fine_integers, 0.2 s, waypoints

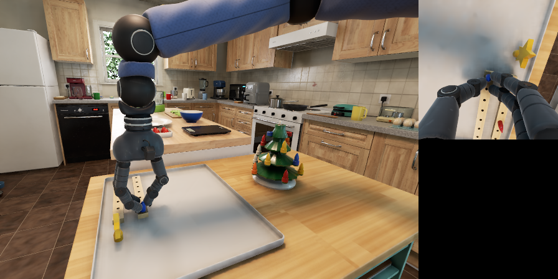R 787 83 44, -1 3 -100, 22 98 2, 4, tips 0 -14 177, 15 13 179, -15 11 178. Base. Camera 370 261 318, 69 -67 -26, -69 -72 3
78669,8279,4371,-3435,-31064,-376,381,0,-1399,17680,1517,1324,17861,-1517,1141,17783,0,0,0

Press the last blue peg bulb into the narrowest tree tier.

78683,8257,4339,-3435,-31066,-372,300,0,-1568,17651,1517,1342,17720,-1517,741,17883,0,0,-1
